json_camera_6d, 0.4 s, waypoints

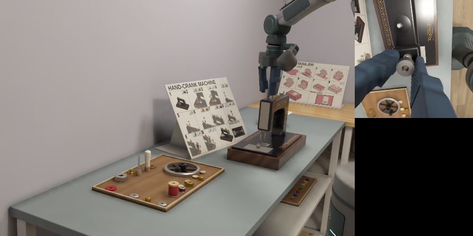R 353 -98 1624, -4 97 23, 59 21 -78, 24. Base. Camera 521, 5 -97 -23
{"arm": {"position": [0.353, -0.098, 1.624], "rotation": [0.803, -0.100, 0.587, 0.594, 0.207, -0.777], "gripper": 0.024}, "base": [0.000, 0.000, 0.000]}

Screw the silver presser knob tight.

{"arm": {"position": [0.341, -0.098, 1.623], "rotation": [0.952, 0.112, -0.284, -0.301, 0.200, -0.932], "gripper": 0.019}, "base": [0.000, 0.000, 0.000]}
